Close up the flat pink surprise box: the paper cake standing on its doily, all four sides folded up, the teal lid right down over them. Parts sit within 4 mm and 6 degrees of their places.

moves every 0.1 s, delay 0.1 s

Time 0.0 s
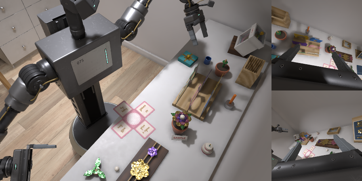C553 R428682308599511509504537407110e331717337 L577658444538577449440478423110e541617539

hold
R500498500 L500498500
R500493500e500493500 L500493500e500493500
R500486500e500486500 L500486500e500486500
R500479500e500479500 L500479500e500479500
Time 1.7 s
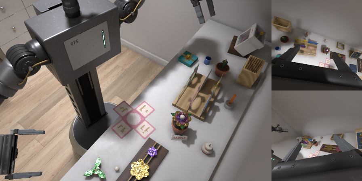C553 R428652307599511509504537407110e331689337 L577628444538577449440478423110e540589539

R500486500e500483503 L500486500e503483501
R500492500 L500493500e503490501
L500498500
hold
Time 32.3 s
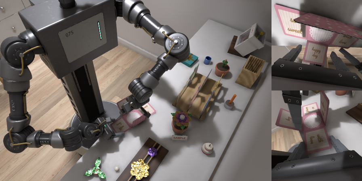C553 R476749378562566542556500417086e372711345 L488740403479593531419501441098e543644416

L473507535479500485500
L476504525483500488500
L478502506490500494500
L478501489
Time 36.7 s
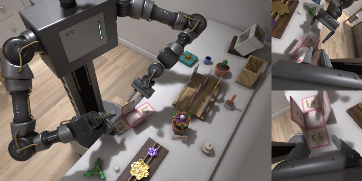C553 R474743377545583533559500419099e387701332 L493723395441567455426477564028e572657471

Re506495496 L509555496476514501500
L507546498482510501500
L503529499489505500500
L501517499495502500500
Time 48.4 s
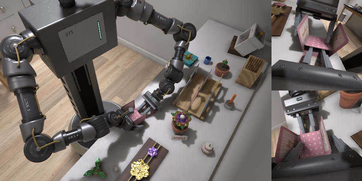C553 R500745387557571541559500419098e408687325 L503749397429549449441500581028e567677483

R482474486493500510500
R476476481492500512500e512459482
R473479478492500511500
R476477481494500507500
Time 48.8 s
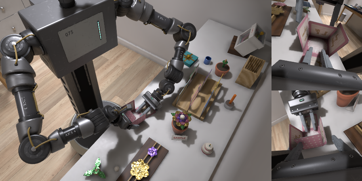C553 R493736382548580535559500419098e411675319 L503749397429549449441500581028e566677483

R483474487
R491482493
R497493498
hold
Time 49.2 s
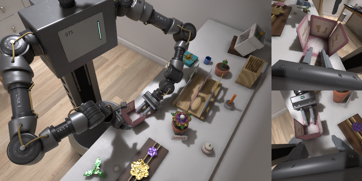C553 R485727376543585531558499419098e409665314 L503749397430549449441500581028e566677483

hold
hold
hold
R500513506506499494512 L500499501
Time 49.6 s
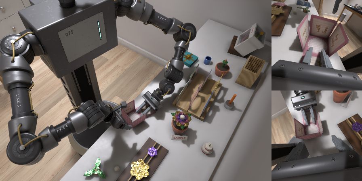C553 R485727376543585531559499419098e409664314 L503749397429549449441500581028e566677483

R499524512512499486500 L500489501502500499530
R496529515515500481500 L499465499
R494523515515501479500 L499442498
R495514512512501483500 L502432498501499499500e515461509
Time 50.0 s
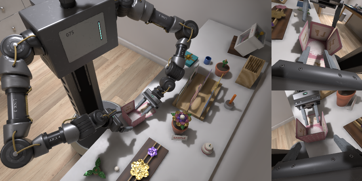C553 R485735381557570543560501420110e395678317 L503740397430550449441500581052e568674484

R498506507507501489500 L509434496504496499500e514459506
L524446486510489498500e512459498
L539459476516483497500
R500501499 L550472468519477496500
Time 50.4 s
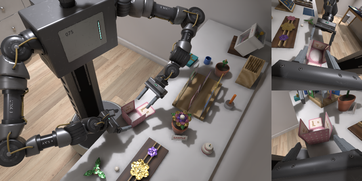C553 R484738384565558548559500419110e383687322 L507718395435555448436496576058e574658486

R499501500501500500500 L555481465520472495500
L559489464520469495500
L560495465518468495500
R500500500 L560501465516467495500
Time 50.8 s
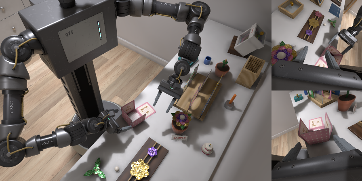C553 R484738384566558549559501419110e383688322 L531709379462575446410483540058e575645477

L561504464514466495500e493483458
L561508465511465494500e490488456
L561511465509465493500e487491454
L561515466507464493500e483500451
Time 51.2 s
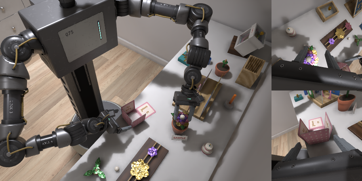C553 R484738384566558549559501419110e383687322 L553710367488585449401485498058e573639462

L561519466505464492500e479507450
L557524468503465492500e475513450
L551531472501468492500e471518450
L535537482500478494500e475525463
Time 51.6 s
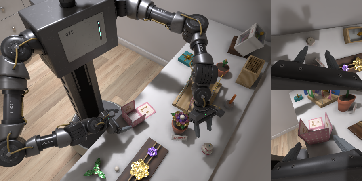C553 R484738384566558549559501419110e383687322 L579718352523588459416497446058e565640442

L518539491499489496500
L506531499500496497500
L502520501
hold
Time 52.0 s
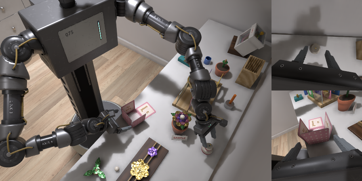C553 R484738384566558549559501419110e383687322 L586730348533587463425501434058e557649432

hold
L499501500
hold
hold
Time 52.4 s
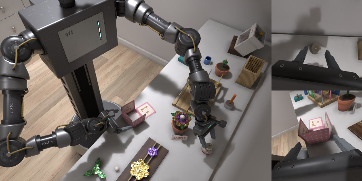C553 R484738384566558549559501419110e383687322 L586731348534587463425501434058e557650431

hold
hold
R508512505500501499500
R517523511 L501503499499500501497
R521526516499501499500 L504516497
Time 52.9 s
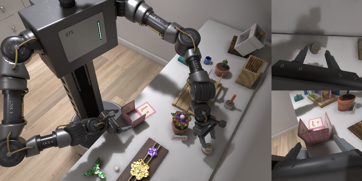C553 R485739384566557548559501419110e383689323 L586731348534587463425501434058e557650431

R520520515499500499497 L508528495499500501497
R517514513 L507530495
R514508510500500500500 L505521496500500500497
R508504506500501500497 L502510498
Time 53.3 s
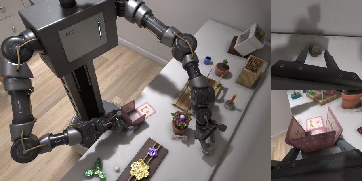C553 R493748390567557548559499419107e391696329 L589740346532587462425499434053e553656428

L501503499500500499497
R500500501500500500500
R500499500500500500497 L500500500500500500497
hold
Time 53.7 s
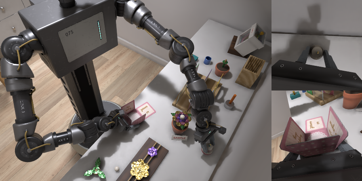C553 R495749392567557548558500419104e393697330 L589743346533587462425500434047e551658427

R500500499500500500497 L500500500500500500497
R500500500
R500500500500500500497 L500500500500500500497
hold
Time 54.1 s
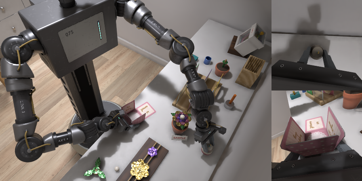C553 R495749391567557548558500419098e393697330 L589743346533587463425500434041e551658427

R500500500500500500497 L500500500500500500497
hold
R500500500500500500497 L500500500500500500497
hold
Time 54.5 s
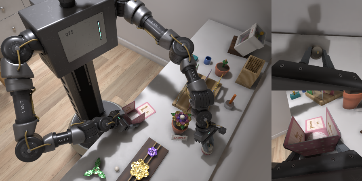C553 R495749392567557548558500419092e393697330 L589743346533587463425500434035e551658427

hold
hold
L500495500
L500487500
L501476500
